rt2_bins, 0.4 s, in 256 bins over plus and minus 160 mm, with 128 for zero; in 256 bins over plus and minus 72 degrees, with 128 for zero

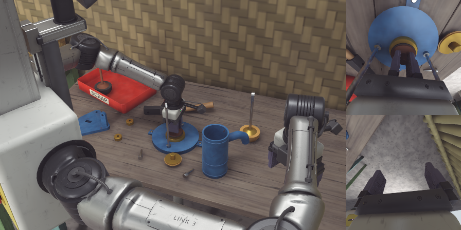R 461 -401 357, 0 0 -100, 0 -100 0, 94. L 563 193 60, 0 0 -100, -86 -51 0, 17. Base. Camera -156 -812 1083, 46 64 -62, 80 -60 -4

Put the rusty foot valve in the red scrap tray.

0 128 128 128 128 128 128 0 109 167 155 128 128 128 232 128 128 128
